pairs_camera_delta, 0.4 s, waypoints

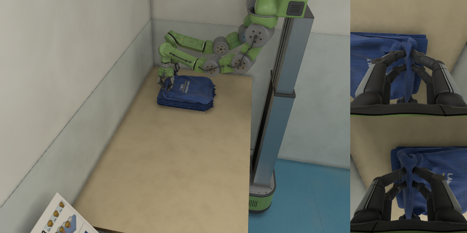R -22 -287 2026, 0 79 61, 98 12 -15, 3, tips 17 -8 145, 18 11 146, -18 11 146, -18 -8 146. L -54 -183 1889, 0 79 61, -98 -11 15, 3, tips 19 8 145, 18 -11 145, -18 -9 146, -18 11 146. Base. Camera 1130, 1 -79 -61

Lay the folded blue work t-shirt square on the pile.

R: position x=-14 y=+8 z=+10 rotation rx=-0.2 ry=+1.1 rz=-1.5 grip=-2 thumb thumb_x=+1 thumb_y=+25 thumb_z=-15 index index_x=+0 index_y=-35 index_z=-22 middle middle_x=+0 middle_y=-37 middle_z=-24 ring ring_x=+0 ring_y=+36 ring_z=-24 | L: position x=-14 y=+9 z=+10 rotation rx=-0.3 ry=+1.0 rz=-1.4 grip=-3 thumb thumb_x=-1 thumb_y=-24 thumb_z=-15 index index_x=+0 index_y=+34 index_z=-21 middle middle_x=+0 middle_y=+36 middle_z=-23 ring ring_x=+0 ring_y=-36 ring_z=-23
